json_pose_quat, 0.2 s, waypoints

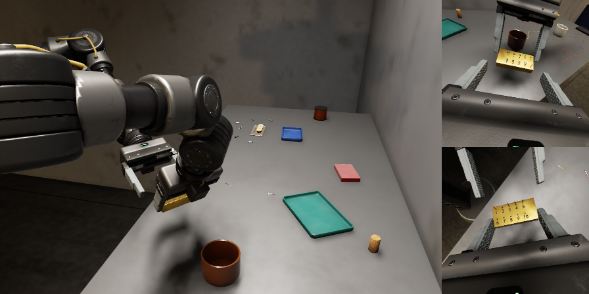R 516 -313 82, -7 57 -82, 99 13 0, 80. L 507 -246 83, 13 -93 -34, -99 -13 0, 100. Camera 334 -880 472, 40 81 -42, 89 -45 -1
{"right": {"position": [0.516, -0.313, 0.082], "rotation": [0.225, -0.628, -0.718, -0.198], "gripper": 0.080}, "left": {"position": [0.507, -0.246, 0.083], "rotation": [0.379, 0.617, -0.538, 0.432], "gripper": 0.100}}

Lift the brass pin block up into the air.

{"right": {"position": [0.515, -0.305, 0.086], "rotation": [0.230, -0.627, -0.716, -0.200], "gripper": 0.070}, "left": {"position": [0.507, -0.245, 0.083]}}
